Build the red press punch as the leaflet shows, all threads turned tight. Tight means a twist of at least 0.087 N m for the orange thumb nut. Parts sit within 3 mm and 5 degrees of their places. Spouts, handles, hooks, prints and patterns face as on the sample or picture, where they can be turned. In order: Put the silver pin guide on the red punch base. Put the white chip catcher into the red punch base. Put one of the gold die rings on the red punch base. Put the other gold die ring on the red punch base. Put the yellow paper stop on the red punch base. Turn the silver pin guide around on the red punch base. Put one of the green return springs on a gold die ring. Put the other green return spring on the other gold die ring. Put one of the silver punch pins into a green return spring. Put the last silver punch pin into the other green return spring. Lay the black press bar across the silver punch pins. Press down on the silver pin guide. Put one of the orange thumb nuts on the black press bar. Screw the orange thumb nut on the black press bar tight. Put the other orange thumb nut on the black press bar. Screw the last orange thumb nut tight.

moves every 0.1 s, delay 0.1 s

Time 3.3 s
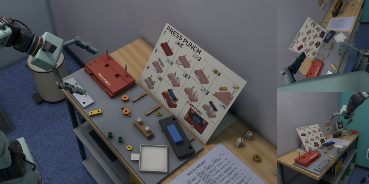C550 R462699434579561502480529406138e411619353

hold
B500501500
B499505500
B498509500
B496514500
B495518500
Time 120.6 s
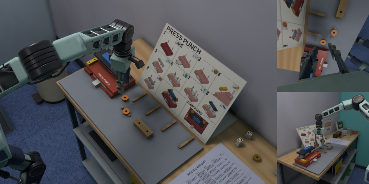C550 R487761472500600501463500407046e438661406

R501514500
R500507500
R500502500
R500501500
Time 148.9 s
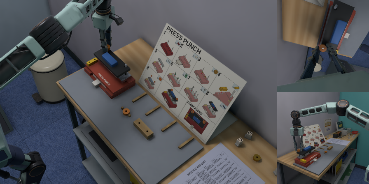C550 R466750525500600501446501416029e432668445

R500501500500557500500
R500501500499557500500
R500501500500557500500
R500501500500554500510
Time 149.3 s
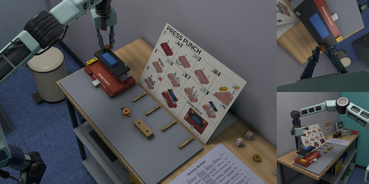C550 R466750525501600501401501487029e429664447

R500501500500533500506
R500501500500512500500
hold
hold
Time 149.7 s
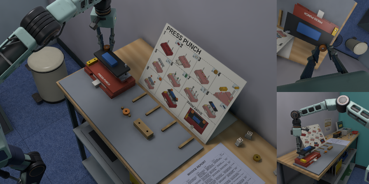C550 R466751525501600501402500517035e428663447

hold
R500499500500496500500
R500500500500477500500
R500500500500456500500
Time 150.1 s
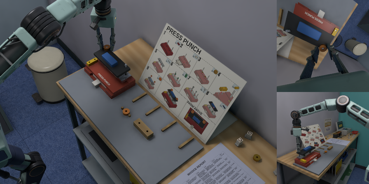C550 R466750525500600501400500502035e428663447

R500500500499447500500e510511495
R500500500500446500500
R500500500500445500500
R500500499500445500500
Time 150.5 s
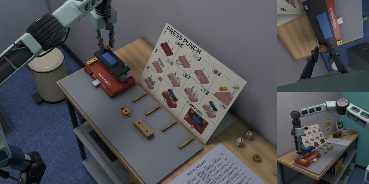C550 R466750525500600501429501429035e432667445

R500500500500445500500
R501500500500445500500
R500500500500446500500
R500500500500445500500
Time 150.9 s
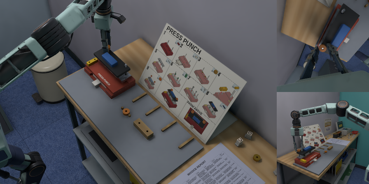C550 R466750525500600500504500400035e435671444

R500501500500445500500
R500500500500445500500
R500500500500445500500
R500500500500446500500
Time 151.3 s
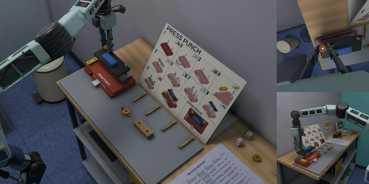C550 R466750525500600500577500436035e437674443

R501500500500446500500
R500500500500446500500
R500500500500446500500
R500500500500445500500
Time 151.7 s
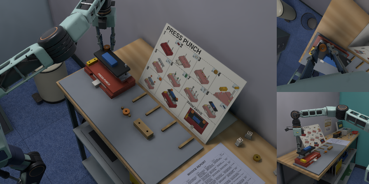C550 R466750525501600500599499513035e439677442

R500500500500445500500
R500500500500446500500
R500500500500445500500
R500500501500445500500e504510499
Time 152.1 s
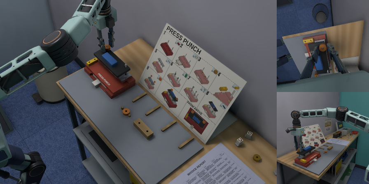C550 R466750525501600500557499582035e440680441

R500500501500446500500
R500500500500450500490
R500501500500469500500
R500500500500489500500
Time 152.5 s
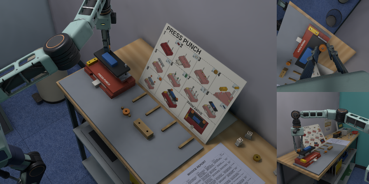C550 R466750525501600501494499600028e441683440

R500500500500498500500
hold
R500500500500500500496
hold
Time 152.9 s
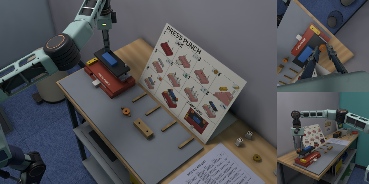C550 R466750525501600501492499600028e441683440

hold
R500500500500524500500
R500500500500547500500
R500500500500555500500
R500500500500556500500
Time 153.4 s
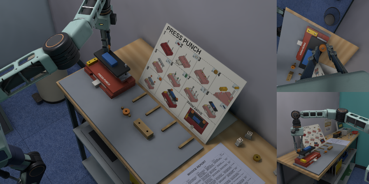C550 R466750525501600500536499593028e440681441

R500500500500556500500
R500500500500557500500e498496502
R500500500500556500500
R500500500500555500500
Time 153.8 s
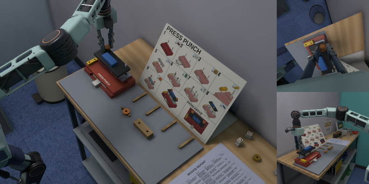C550 R466750525501600500594499534028e439678441

R500500500500555500500
R500500500500556500500
R500500500500556500500
R500500500500555500500
